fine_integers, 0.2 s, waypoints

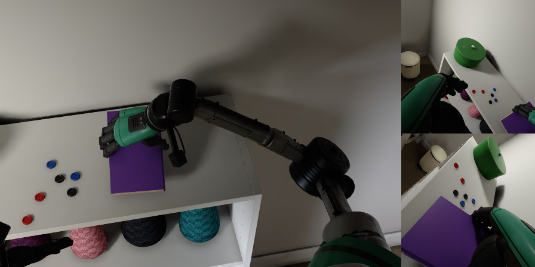R 562 -275 82, 16 -28 -95, 77 64 -5, 96, tips 16 -13 122, 21 110 121, 4 109 125, -12 110 120, -28 103 103. L 480 69 287, 13 -81 -57, -89 -35 29, 96, tips 15 12 123, 21 -106 124, 4 -106 125, -13 -107 122, -28 -104 102. Camera 33 301 1104, 34 -52 -78, -83 -56 1
56221,-27470,8170,12046,25933,-2659,9600,1628,-1307,12235,2100,11036,12066,396,10940,12478,-1248,10955,11999,-2814,10279,10313,48044,6893,28697,19786,-11485,7565,9600,1504,1195,12310,2112,-10563,12425,399,-10616,12531,-1257,-10692,12153,-2814,-10437,10222

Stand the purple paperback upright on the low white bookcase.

54979,-29623,10541,11544,23268,-4615,9328,1130,236,12446,2090,10046,12384,505,9374,12670,-1251,10548,12119,-2801,10399,10252,47972,6900,28759,19785,-11493,7575,9600,1504,1195,12310,2112,-10563,12425,399,-10616,12531,-1257,-10692,12153,-2814,-10437,10222
